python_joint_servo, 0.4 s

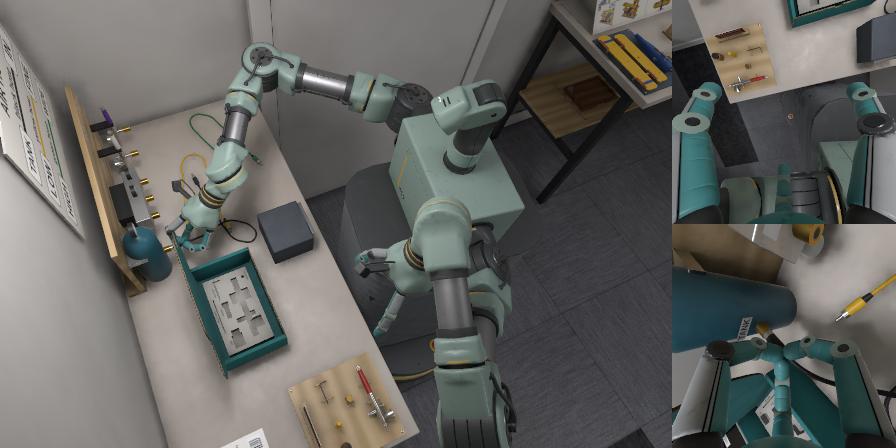R joints 98 33 -105 102 -138 62 58, 640 -91 80, 60 24 -76, -77 -6 -63, 3, tips 0 -9 130, 9 3 132, -9 3 132. L joints 131 51 -64 132 -94 141 -23, 247 229 332, 17 1 -99, 44 -90 7, 142, tips 0 82 147, 71 -41 147, -71 -41 147. Torso joints 237. Base. Camera 474 484 1166, -17 -44 -88, -96 26 6
right.servo_j([1.703, 0.569, -1.834, 1.772, -2.416, 1.081, 1.016])
right.gripper.move(0.003)
right.move_thumb(0.000, -0.009, 0.130)
right.move_index(0.009, 0.003, 0.132)
right.move_middle(-0.009, 0.003, 0.132)
left.servo_j([2.279, 0.886, -1.124, 2.304, -1.647, 2.457, -0.404])
left.gripper.move(0.142)
left.move_thumb(0.000, 0.082, 0.147)
left.move_index(0.071, -0.041, 0.147)
left.move_middle(-0.071, -0.041, 0.147)
torso.move(0.237)
base.move(0.000, 0.000, 0.000)

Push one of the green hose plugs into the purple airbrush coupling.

right.servo_j([1.704, 0.570, -1.834, 1.774, -2.414, 1.081, 1.016])
right.gripper.move(0.024)
right.move_thumb(0.000, -0.019, 0.133)
right.move_index(0.018, 0.011, 0.132)
right.move_middle(-0.017, 0.009, 0.132)
left.servo_j([2.278, 0.886, -1.126, 2.303, -1.649, 2.457, -0.406])
